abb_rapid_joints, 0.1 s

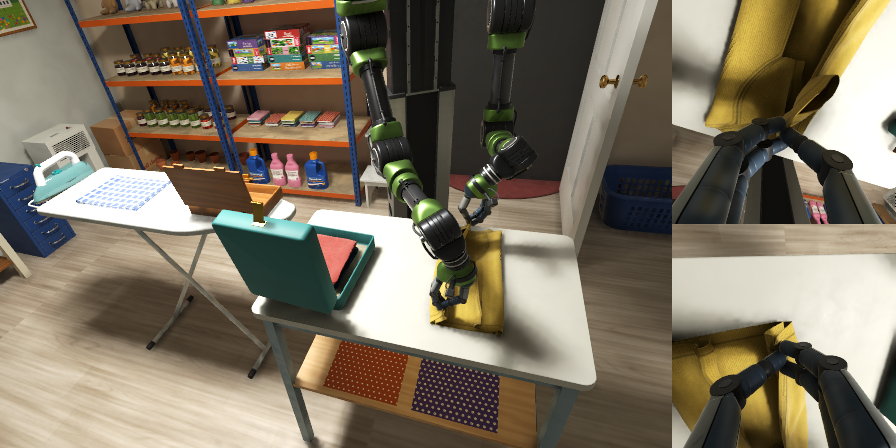R joints -5 33 60 23 -80 120, 667 -157 59, -10 -21 -97, -43 -87 23, 0, tips 0 -6 145, 12 3 148, -12 1 146. L joints -17 -1 113 49 -97 117, 408 14 110, -8 -15 -98, -5 -99 16, 0, tips 0 4 146, 12 -7 147, -12 -2 146. Torso joints 665. Base. Camera 1346 -419 846, -81 2 -58, 11 99 -12
T_ROB_R: MoveAbsJ [-4.8,32.9,60.3,22.9,-79.6,119.6], vmax, fine, tool0;
T_ROB_R: g_MoveTo 0.0;
T_ROB_R: Set_thumb [0.0,-6.3,144.9];
T_ROB_R: Set_index [11.5,3.5,148.2];
T_ROB_R: Set_middle [-11.5,0.5,145.5];
T_ROB_L: MoveAbsJ [-16.5,-1.5,112.6,48.8,-96.7,117.4], vmax, fine, tool0;
T_ROB_L: g_MoveTo 0.0;
T_ROB_L: Set_thumb [0.0,3.8,145.9];
T_ROB_L: Set_index [11.5,-6.6,146.7];
T_ROB_L: Set_middle [-11.5,-1.7,146.2];
Set_torso [665.4];
Set_base [0.0,0.0,0.0];

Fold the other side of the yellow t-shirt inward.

T_ROB_R: MoveAbsJ [-6.5,35.2,55.4,21.4,-77.3,120.4], vmax, fine, tool0;
T_ROB_R: g_MoveTo 0.3;
T_ROB_R: Set_thumb [0.0,5.4,139.4];
T_ROB_R: Set_index [11.5,-10.2,141.8];
T_ROB_R: Set_middle [-11.5,-6.6,142.0];
T_ROB_L: MoveAbsJ [-10.8,-1.3,108.8,50.6,-97.4,112.6], vmax, fine, tool0;
T_ROB_L: Set_thumb [0.0,-10.8,138.6];
T_ROB_L: Set_index [11.5,4.8,141.9];
T_ROB_L: Set_middle [-11.5,7.6,141.9];
